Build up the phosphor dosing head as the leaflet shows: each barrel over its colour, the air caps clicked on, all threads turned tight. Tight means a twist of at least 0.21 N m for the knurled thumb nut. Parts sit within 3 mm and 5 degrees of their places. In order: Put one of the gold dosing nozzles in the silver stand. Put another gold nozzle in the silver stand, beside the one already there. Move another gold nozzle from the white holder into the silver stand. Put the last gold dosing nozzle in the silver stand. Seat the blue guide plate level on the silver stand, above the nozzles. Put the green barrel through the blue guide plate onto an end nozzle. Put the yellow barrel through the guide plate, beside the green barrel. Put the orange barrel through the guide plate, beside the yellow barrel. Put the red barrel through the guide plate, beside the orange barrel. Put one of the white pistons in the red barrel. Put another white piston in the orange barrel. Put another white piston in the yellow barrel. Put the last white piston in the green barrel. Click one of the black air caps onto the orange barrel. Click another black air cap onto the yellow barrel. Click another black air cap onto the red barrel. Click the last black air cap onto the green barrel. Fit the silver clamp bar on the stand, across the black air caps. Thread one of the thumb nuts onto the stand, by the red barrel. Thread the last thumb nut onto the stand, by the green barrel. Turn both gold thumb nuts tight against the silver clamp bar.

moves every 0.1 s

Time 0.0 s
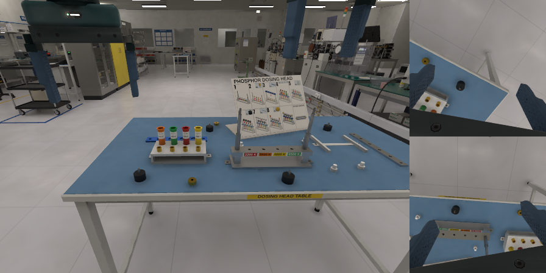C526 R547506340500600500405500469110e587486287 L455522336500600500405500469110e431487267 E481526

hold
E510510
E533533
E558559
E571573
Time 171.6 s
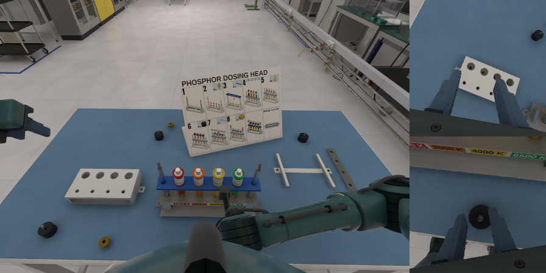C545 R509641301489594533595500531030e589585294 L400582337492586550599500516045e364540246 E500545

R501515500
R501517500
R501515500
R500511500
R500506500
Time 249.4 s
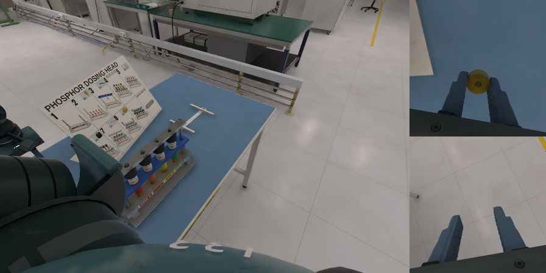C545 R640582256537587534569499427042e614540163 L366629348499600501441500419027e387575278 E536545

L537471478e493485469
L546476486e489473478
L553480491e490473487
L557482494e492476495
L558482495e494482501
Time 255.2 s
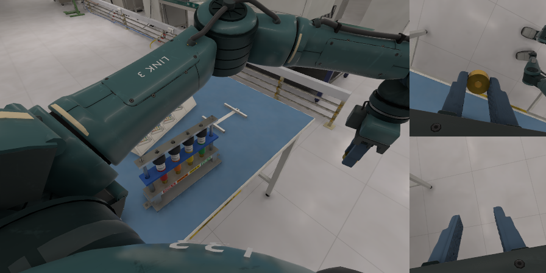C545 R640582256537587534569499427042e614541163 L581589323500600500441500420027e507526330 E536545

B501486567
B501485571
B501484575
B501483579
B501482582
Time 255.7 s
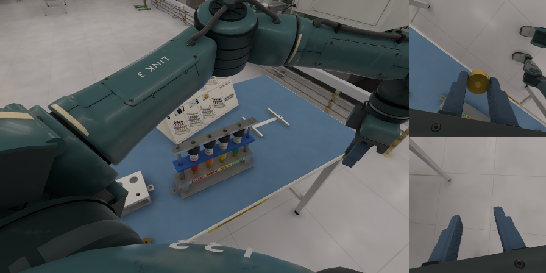C545 R640582256537587534569500427042e614541163 L581589323500600500441500420027e507526330 E536545

B501482583
B502482585
B502482586
B501482587
B501482586
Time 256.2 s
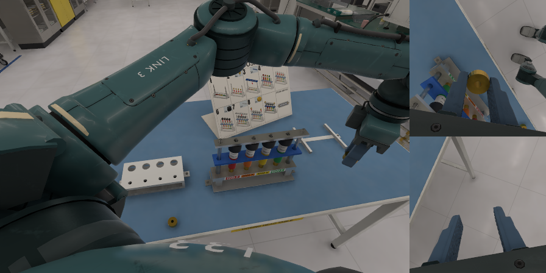C545 R640582256537587534569500427042e614540163 L581589323500600500441500420027e506526329 E536545

B501482585
B502482585
B501482583
B501483580
B501483577
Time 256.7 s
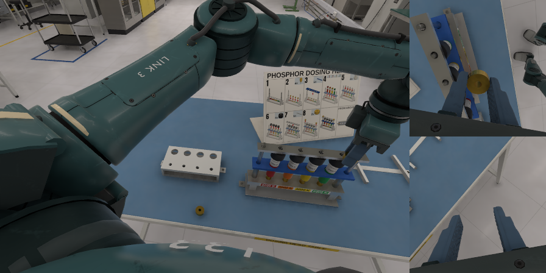C545 R640582256537587534569499427042e614541163 L581589323500600500441500420027e506526329 E536545

B501484574
B501485570
B501486566
B501487561
B501488556
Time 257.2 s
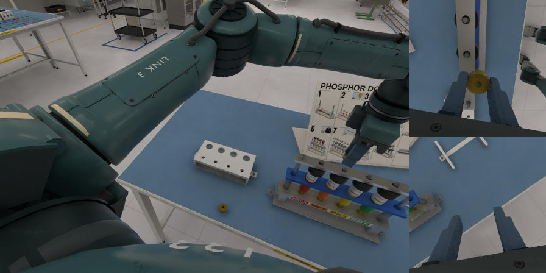C545 R640582256537587534569499427042e614541163 L581589323500600500441500420027e507526330 E536545

B500490550
B500491544
B500492538
B500493532
L500500500 B500495525
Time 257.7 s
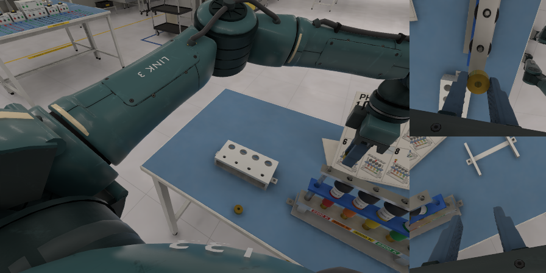C545 R640582256537587534569499427042e614541163 L581589323500600500441500420027e507526330 E536545

B500496517
B500498510
hold
hold
hold
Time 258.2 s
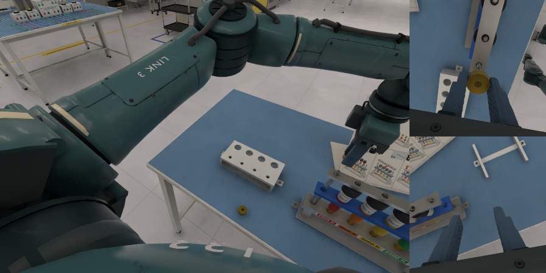C545 R640582256537587534569499427042e614541163 L581589323500600500441500420027e507526330 E536545

E490500
E465500
E431500
E402500
E388500
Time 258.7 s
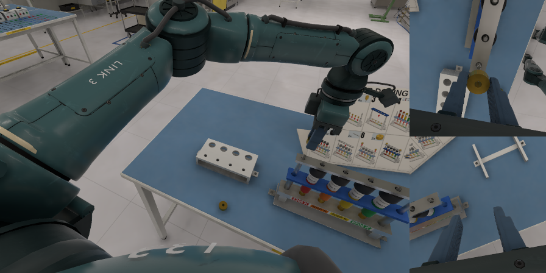C545 R632582287528587541583499444042e627541191 L559589339500600500460500408027e485526329 E523545

E395500
E420500
hold
hold
hold
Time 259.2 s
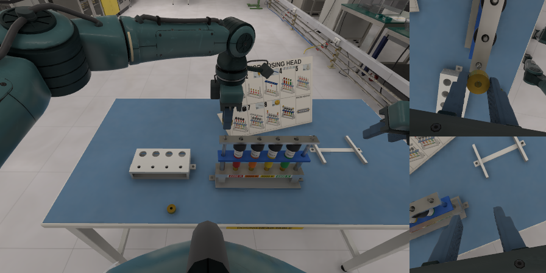C545 R601582335510587549598499481042e634541243 L514589354500600500499500400027e449526316 E500545

hold
hold
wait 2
L500504500
L499509500
L499512500
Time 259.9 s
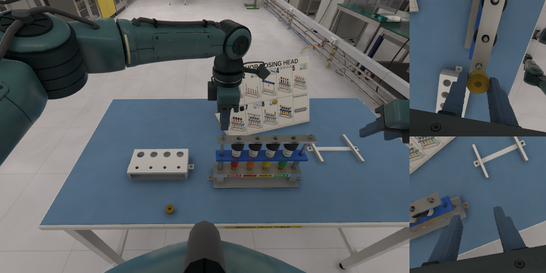C545 R600582335510587549598499482042e634541244 L513591354500600500499500400027e449527316 E500545

L499513500
L499512500
L499510500500499500500
L499506500
hold
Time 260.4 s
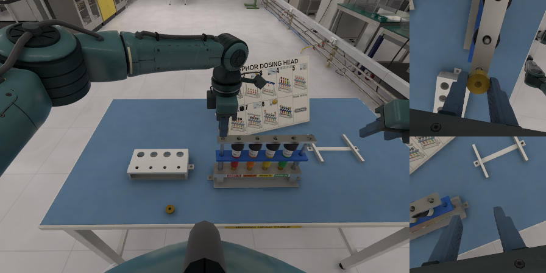C545 R600582335510587549598499482042e634541244 L513597354500600500500500400027e448530316 E500545

hold
hold
L500500500
hold
L500500499
L500500499
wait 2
L500501500500494500500
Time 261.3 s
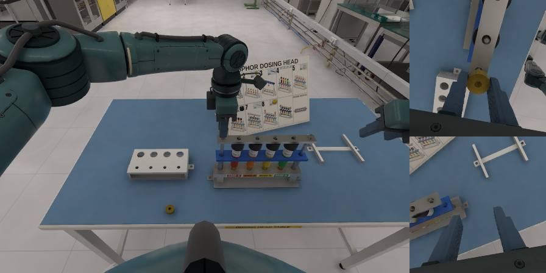C545 R600582335510587549598499482042e634541244 L513597354500600500500500400027e448530316 E500545

L500503500500487500500
L501505499500482499500
L501507499500482499500
L500508500500488500500
L500509500
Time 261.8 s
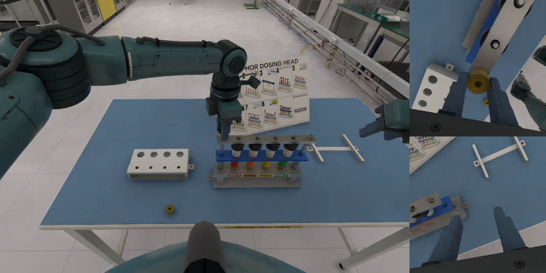C545 R600582335510587549598499482042e634541244 L513600354500600500526500403027e448532317 E500545

L500508500
L500506500e502500500
hold
hold
hold
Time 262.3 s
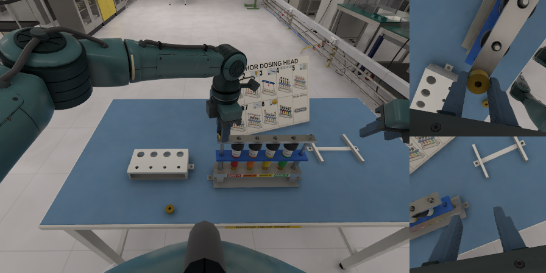C545 R600582335510587549598499482042e634541245 L513601354500600500526500404027e449532317 E500545

R494504499499499500500
R487510497498497500500
R477518494497495500500
R468524492496493500500
R459529491495492499500
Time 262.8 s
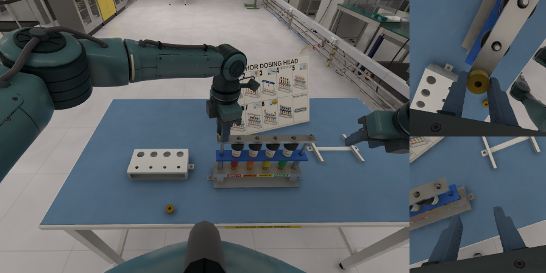C545 R591588333506588546599499488042e633541248 L513601354500600500526500404027e449532317 E500545

R455532489494491499500
R454533488494490500500
R455533488494490500500
R454533489494490500500e487508538
R454533489494490500500e483510540
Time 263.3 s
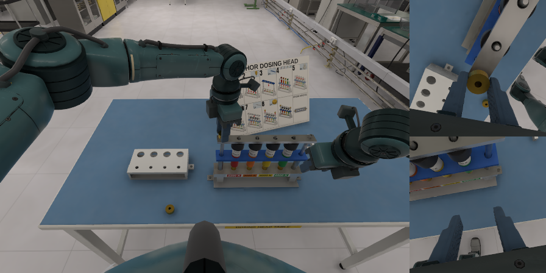C545 R567606327500593537600497506042e629545266 L513601354500600500526500404027e449532317 E500545

R454532489494491500500
R455533488494491500500
R455533488494490500500
R454533488494490500500
R453532489494490500500
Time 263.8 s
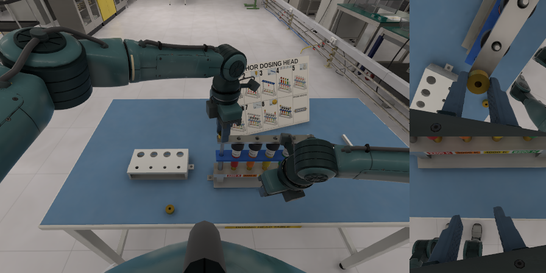C545 R542623321495596526597499524042e616555287 L513601354500600500526500404027e449532317 E500545

R453529491494490499504
R452525495495491499500
R450521498495491498500
R448517502495490498500
R446514504495490498500
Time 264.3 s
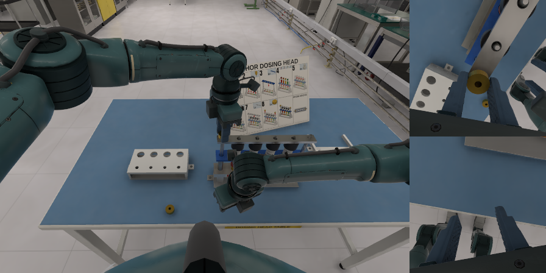C545 R516636319495599515591499541046e592566303 L513601354500600500526500404027e449532317 E500545

R446513506495490498500
R446513506495490497500
R446513506495490497500
R446512505495491498500
R451512505495491498500
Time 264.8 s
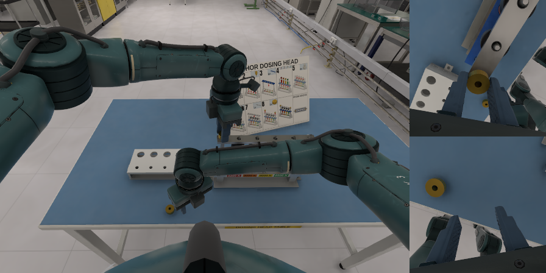C545 R487643322498600505583499556046e561571310 L513601354500600500526500404027e449532317 E500545

R457510504496492498500
R469508504498494499500
R480505503499496500500
R491503502
R497501501500500500500
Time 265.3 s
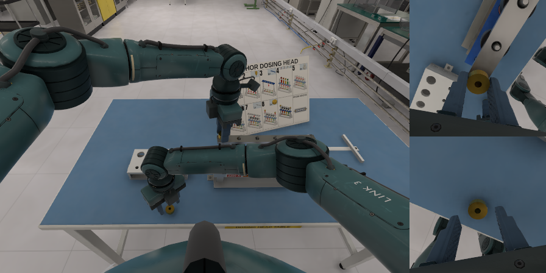C545 R472647324500600500577500564046e543573309 L513601354500600500526500404027e449532317 E500545

hold
hold
R501504501
R501510501
R500515500
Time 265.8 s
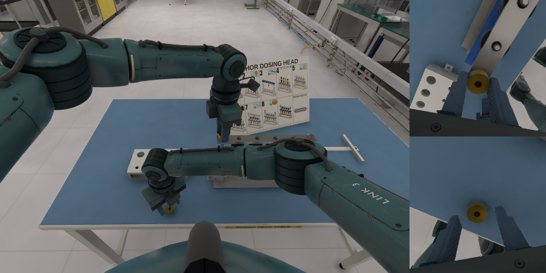C545 R473650324500600500577500564046e543574308 L513601354500600500526500404027e449532317 E500545

R500518500
R500516500
R500511500
hold
R500502501
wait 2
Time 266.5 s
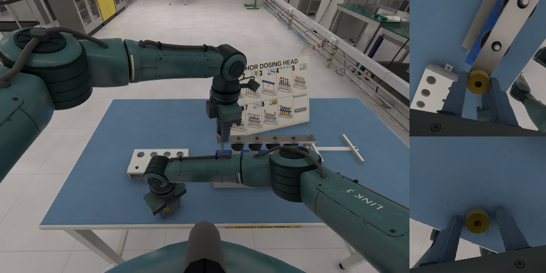C545 R472655324500600500577500564046e541577306 L513601354500600500526500404027e449532317 E500545

R500499501
R500497501500500500460
R500497501500500500460
R500498500500500501460
R500500500500500501465
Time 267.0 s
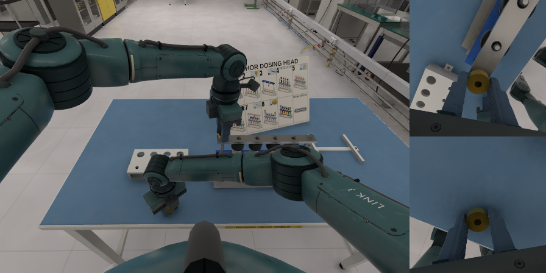C545 R473654324500600500577500564028e542577307 L513601354500600500526500404027e449532317 E500545

R500500500500500500500
hold
hold
hold
R500497500
R502493500
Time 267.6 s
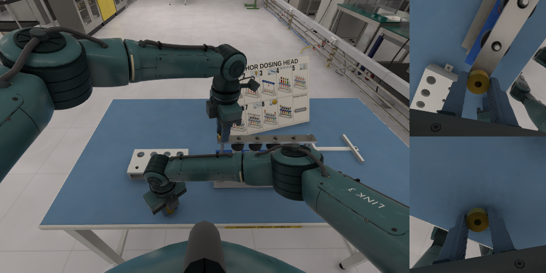C545 R473653324500600500577500564027e542576307 L513601354500600500526500404027e449532317 E500545

R509488498500501500500e512491507
R518485496500503500500
R531484493500504500500
R541484490499506500500
R547485488499507500500
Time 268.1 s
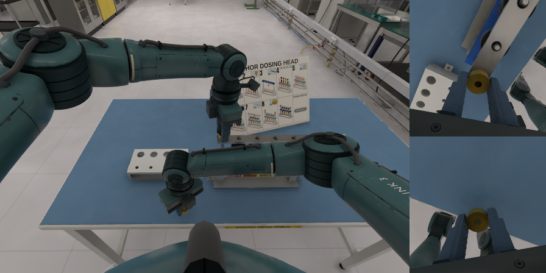C545 R487645320499600501581500558027e557572310 L513601354500600500526500404027e449532317 E500545

R551486487499507499500
R552487487499508499500
R552487487499508500500
R552487488500508500500
R551486490500508499500
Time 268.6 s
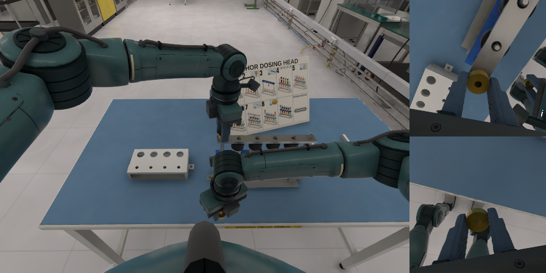C545 R511639313499600501588501547027e585568306 L513601354500600500526500404027e449532317 E500545

R548483498499507499500
R545479507499507499500
R541475517500508500500
R538472524500508500500e529476485
R536471528499508500500e523476487
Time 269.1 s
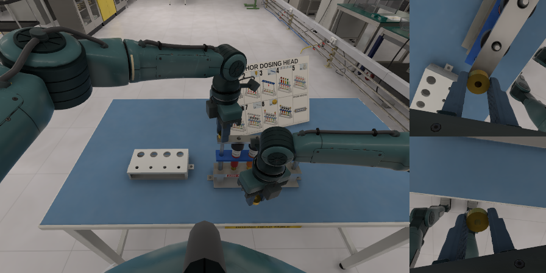C545 R536625320500600500594500533027e606558297 L513601354500600500526500404027e449532317 E500545

R535471530500508499500
R535471531500507499500
R535470531500507500500
R535470531500508500500
R535470531500508500500
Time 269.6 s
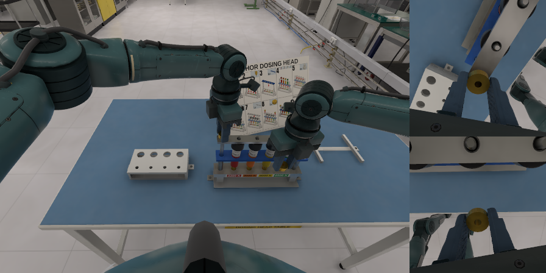C545 R555609335500600500598500520027e614548290 L513601354500600500526500404027e449532317 E500545

R535470531500507500500
R535470530500507500500
R534472530500508499500
R532476528500508499500
R527484523500507500500
